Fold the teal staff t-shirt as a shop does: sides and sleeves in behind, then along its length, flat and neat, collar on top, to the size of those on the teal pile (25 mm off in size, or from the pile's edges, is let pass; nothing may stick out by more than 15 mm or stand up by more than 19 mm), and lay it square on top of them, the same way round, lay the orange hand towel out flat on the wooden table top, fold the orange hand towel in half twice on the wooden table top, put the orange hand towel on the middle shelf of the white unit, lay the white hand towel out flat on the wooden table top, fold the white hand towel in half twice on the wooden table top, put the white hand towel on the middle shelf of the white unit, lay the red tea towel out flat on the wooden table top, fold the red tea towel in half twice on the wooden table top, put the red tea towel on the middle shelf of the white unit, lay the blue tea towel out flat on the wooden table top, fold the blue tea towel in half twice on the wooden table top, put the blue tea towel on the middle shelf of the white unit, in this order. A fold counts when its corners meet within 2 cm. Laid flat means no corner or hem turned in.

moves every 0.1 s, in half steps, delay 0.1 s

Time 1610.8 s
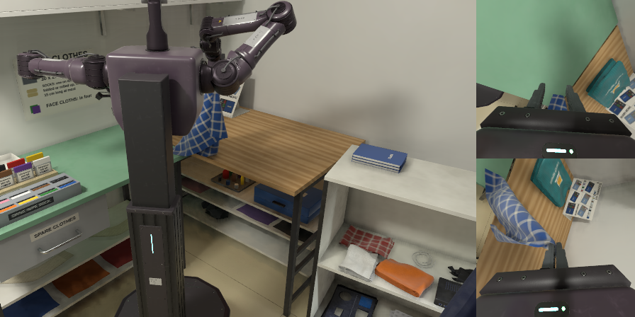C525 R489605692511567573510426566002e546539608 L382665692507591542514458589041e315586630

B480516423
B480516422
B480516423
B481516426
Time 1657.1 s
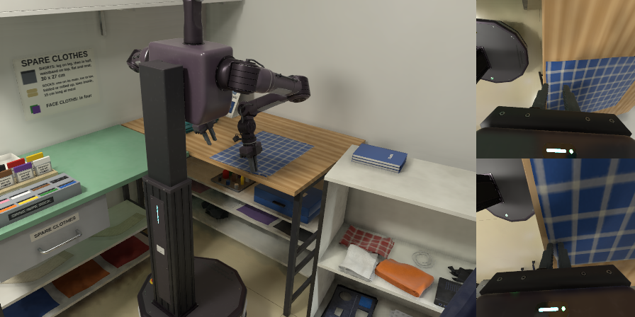C525 R529713660519597485564500577011e567607635 L478692695535593510560469573029e389601723

hold
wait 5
R502498496
hold
hold
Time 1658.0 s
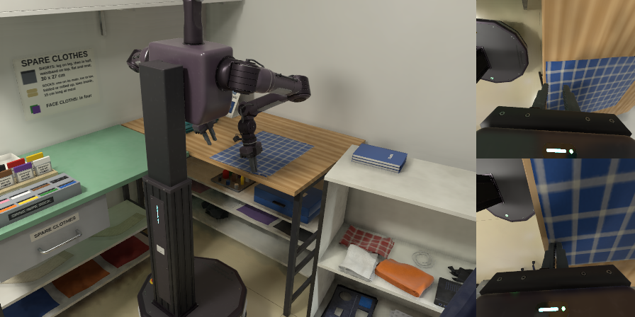C525 R529713660518597485564500577003e567607635 L478692695535593510560469573029e389601723

hold
R503500495
R508500491
R511500488
R514498485
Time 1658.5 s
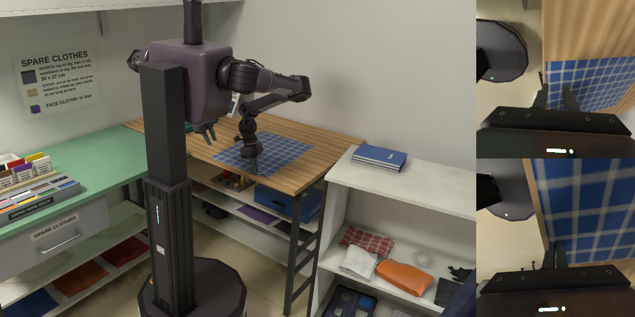C525 R530713658518597485564500577003e568606634 L478692695535593510560469573029e389601723

R516498485
R516500485
R515500484
R515500484
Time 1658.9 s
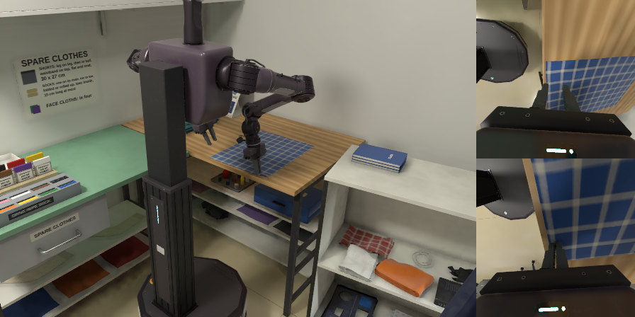C525 R534713655518597485564500577003e571606631 L478692695535593510560469573029e389601723

R515500484
R515498484
R515498484
R515500484
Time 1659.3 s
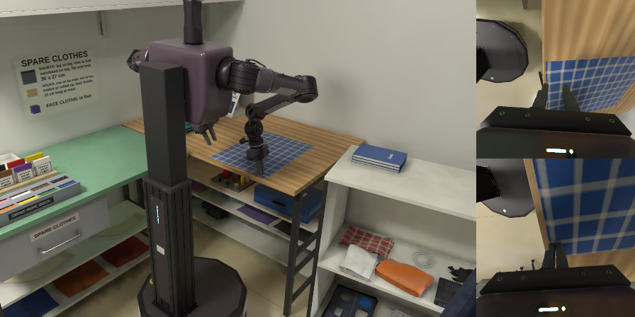C525 R538713652518597485564500577003e574605627 L478692695535593510560469573029e389601723

R512500487
R508500491
R505500493
hold
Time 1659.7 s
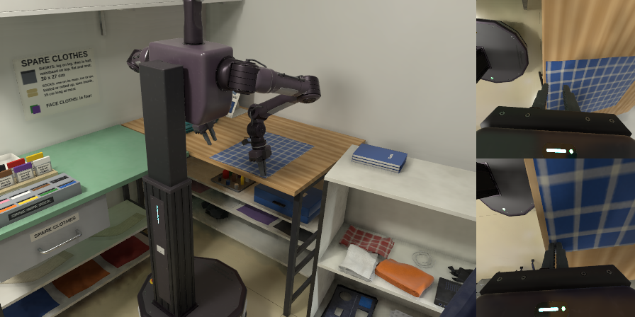C525 R539713651518597485564500577003e575604625 L478692695535593510560469573029e389601723

hold
hold
R500502497508500509500
R502504496517500519500
R505504493520500525500
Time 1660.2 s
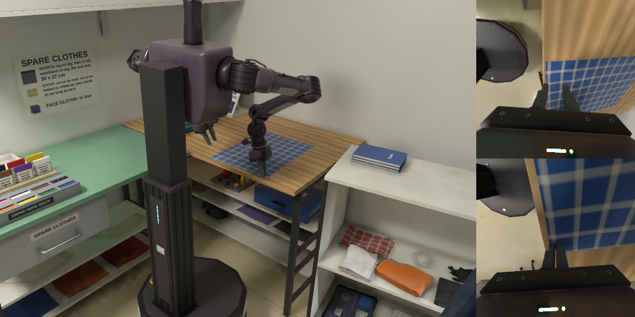C525 R539714651514598489564500577003e579603618 L478692695535593510560469573029e389601723

R505504493520500525500
R502502496513500515500
hold
hold
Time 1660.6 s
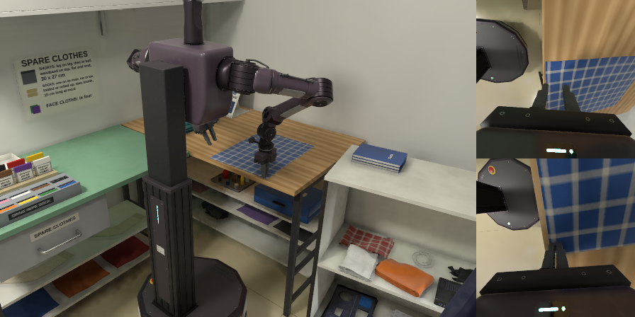C525 R540714650500600500564500577003e583602607 L479692695535593510561469573029e389601723

hold
hold
hold
R499496499
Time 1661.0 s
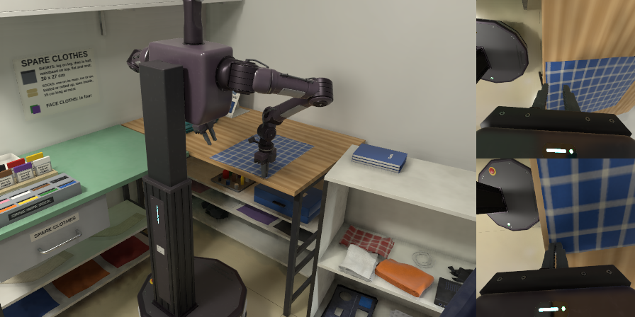C525 R540714650500600500564500577003e583602607 L478692695535593510560469573029e390601723

R499492499500500500505
R500482500503500500500e503484500
R500472497507500499512e508478488
R500464494516498500500
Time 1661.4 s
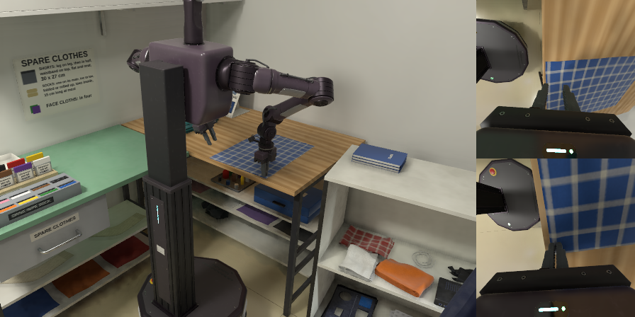C525 R540711650500600502564499577008e584599606 L478692695535593510560469573029e389601723

R498456491526498499510
R498448486530498498500
R497444484527498497505
R495450486523498499500
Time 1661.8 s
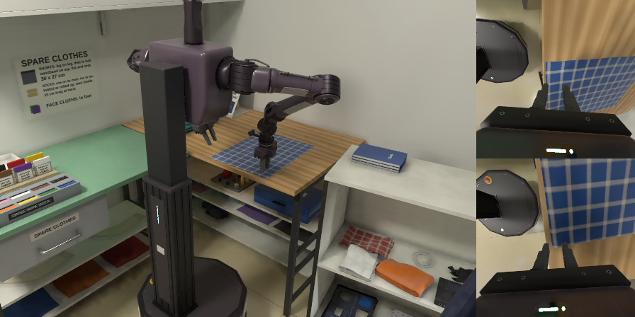C525 R540700648502598522562482576030e587594588 L478692695535593510560469573029e389601723

R496462490516500500500e496498426
R498480494508500501500e494504454
Re497504484
R500498500
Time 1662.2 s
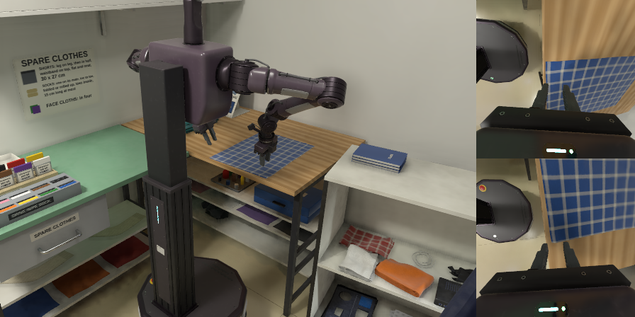C525 R539695646502596530562476575030e586594577 L478692695535593510560469573029e390601723

hold
hold
B506500500
B515501500
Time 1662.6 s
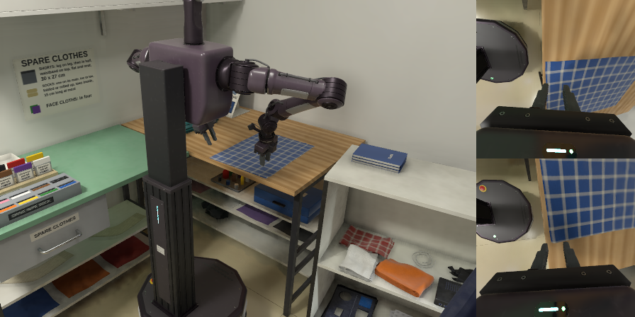C525 R539694647502595530562476575030e587594577 L479692695535593510560469573029e390601724

B525501499
B534502499
B542502499
B547502500
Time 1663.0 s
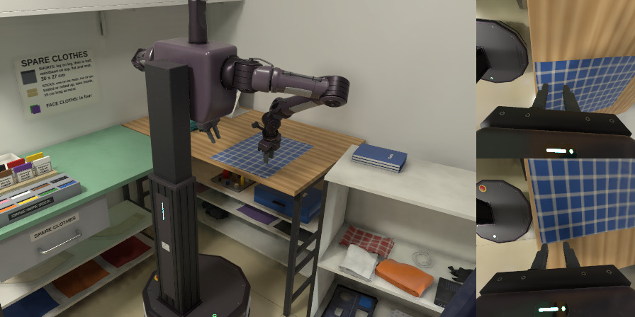C525 R547694656502595530562476575030e595594589 L486692705535593510561469573029e399601735

R499500499 B549502499
B548502499
B545502499
B541502500
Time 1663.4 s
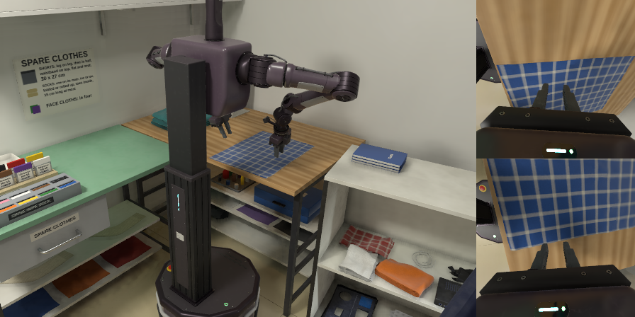C525 R560695673502596529562476575030e608594605 L499692722535593510561469573029e412601752

B534502499
B526501499
B516501500
hold
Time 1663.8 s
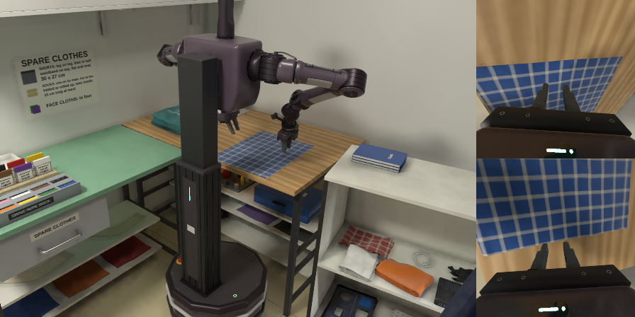C525 R569695685502596529562476574030e615594614 L508692734535593510561469573029e419601762

hold
hold
hold
hold
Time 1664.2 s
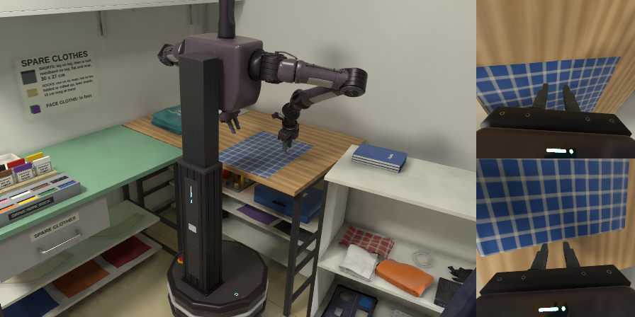C525 R568694684502595530562476574030e615594614 L507692733536593510561469573029e419601762

hold
hold
hold
hold
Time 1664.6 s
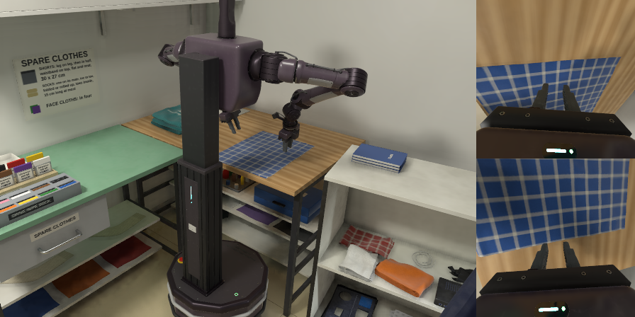C525 R568695685502596529562476574030e615594615 L508692733535593510561469573029e419601762

hold
R509502513497500500500 L508502512500500503503
R521504530494500500503 L521506527498500507500
R533506546492500499500 L536510543499498511500
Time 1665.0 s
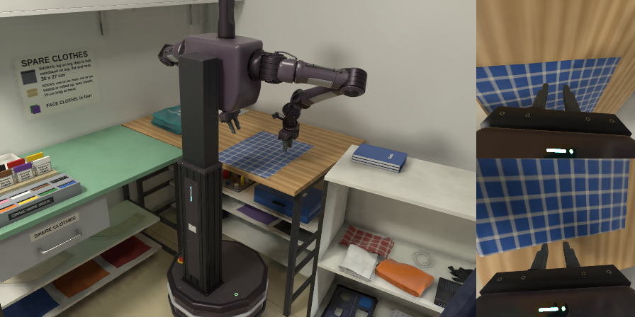C525 R570695688502596528562477575030e615594619 L510693736533594509562471573029e422602764

R542508556489502499500 L542510554499498514505
R543508561487502498500 L545510557499498514500
R543508561487500498500e495494579 L545510557499498514500
R543508561487500498500 L543510555498498515500
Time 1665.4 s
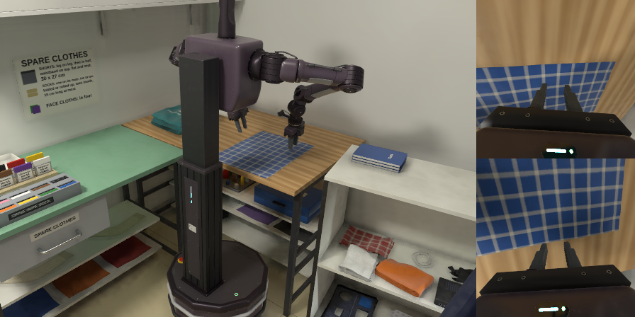C525 R580697701503598519563484576033e615593634 L520696749523597509563478574034e437605768

R545508559487502498504 L543510555498498515503
R543508561489502497500 L545510557499498514500e576498510
R543508561489500497500 L545510557499498514500
R545508559487500498500 L545510557499498514500
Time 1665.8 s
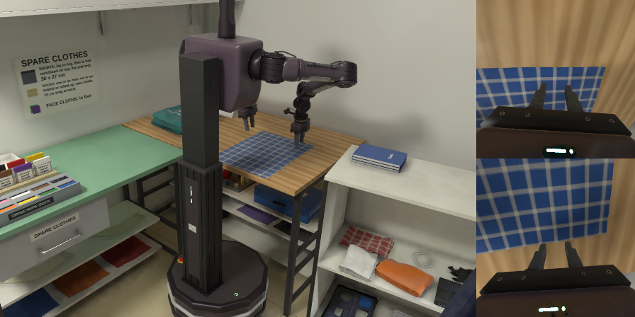C525 R590700715505599509563490577037e612594649 L530698762511599507564487576037e453605770

R545508559487502498503 L545510557499498514503
R543508561489502499500e463504579 L543510558499498514500
R543508561490500498500 L543510558499500514500
R546506561489500497500 L545512557499500514500
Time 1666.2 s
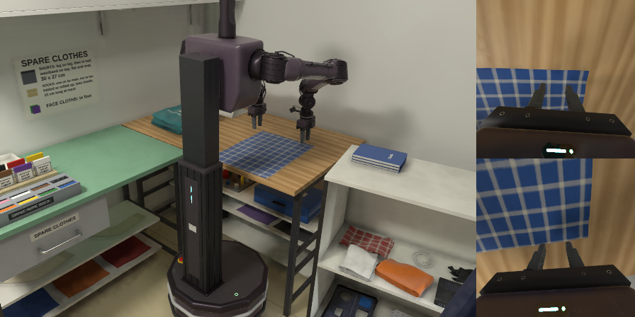C525 R600702729505600500563497577040e605595665 L540701775500600506564496576040e471605768

R543508558487500498500 L542512554499498514500
R534506547490500498500 L534506545501498513500
R524502533495502497503 L525502531501498507503
R512498513 L510500515
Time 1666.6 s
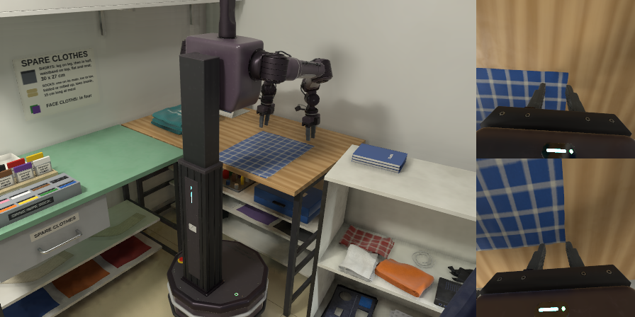C525 R608704740506599492564502577040e591599680 L548704785491600504564502577040e489606762

R503496500
hold
L497498497501500501503
L497498497501500501503
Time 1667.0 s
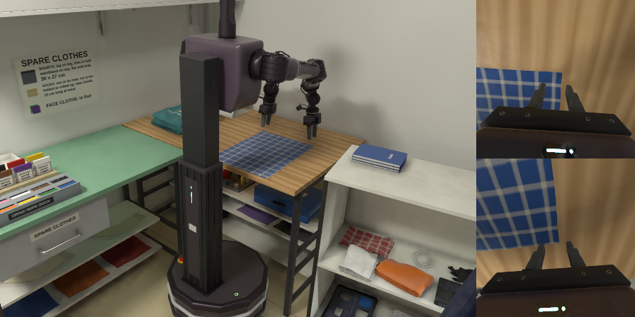C525 R608703740507599492564502577043e590599681 L549703785491599505563502577040e490606761

L499498499500500500503
L499498499500500500503
L497498497
hold
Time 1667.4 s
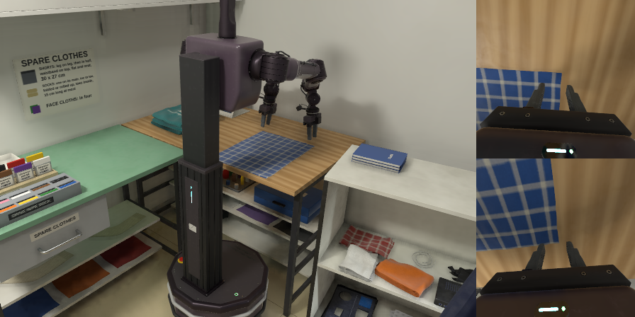C525 R609704741507599492564502577043e590600681 L549704785490599505564502577043e491606761

hold
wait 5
R496496496 L496496496
R495496494 L495496494
hold
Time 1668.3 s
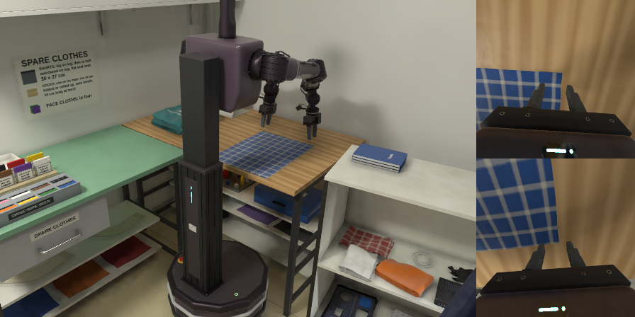C525 R608703740507599492564502577043e591599681 L548703785490599505564502577043e490605761

hold
R499498496
R499500496 L499500499
R497508497 L497508500
R496518498 L496518501
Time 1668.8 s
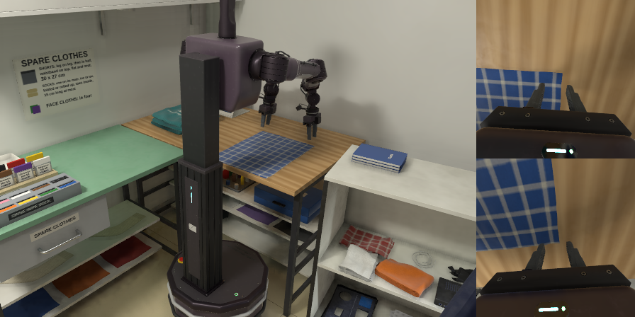C525 R608704740507599492564502577043e590600681 L548704785490599505563502577043e490606761

R495528497 L497528503
R495534497 L497534503
R496530498 L497530500
R496522498 L497522500
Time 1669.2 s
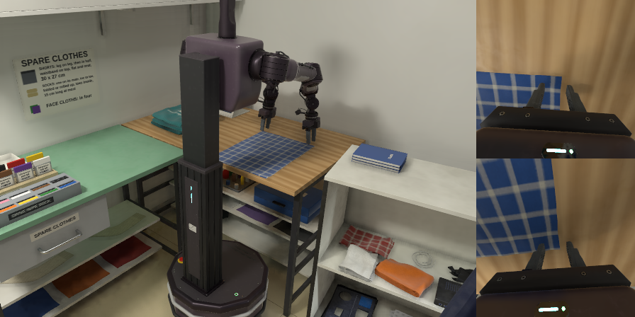C525 R608711741507599492564502577043e585605683 L548711786490599505563503577043e493610758

R496516496 L499516499
R498512494 L496512496
L496506496
R496500493
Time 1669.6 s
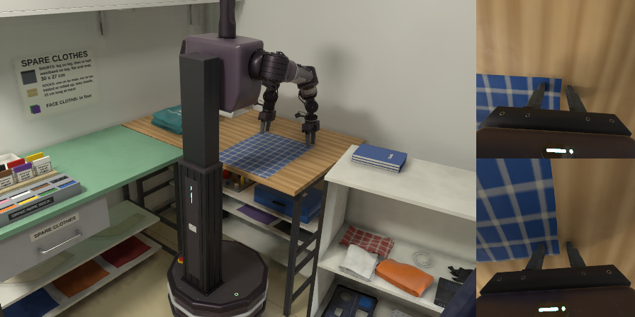C525 R608714741507599492564502577043e582608685 L548714787490599505564502577043e495611756

hold
R498500494
hold
hold
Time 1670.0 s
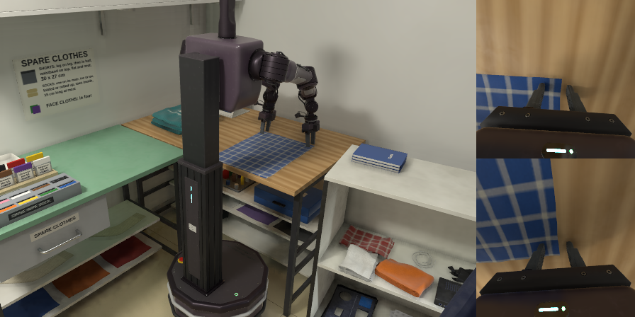C525 R608714741507599492564502577043e582608685 L548714787490599505564502577043e495611756

R495500491500500500493 L496500496500500500493
R494500490500500500487 L493500493500500500487
R495500488 L492500491
R494500487500500500482 L491500490500500500482
